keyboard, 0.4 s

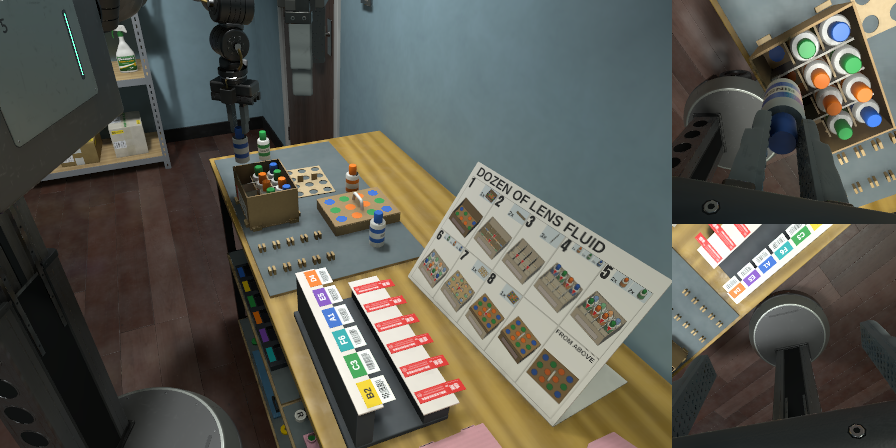R -29 167 555, 0 100 0, -9 0 -100, 110. L -242 493 1125, 0 100 0, 95 0 -33, 21. Base. Camera 730, 0 58 82, 100 -1 0

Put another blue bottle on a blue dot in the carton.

L> d14 s37 e2 x21
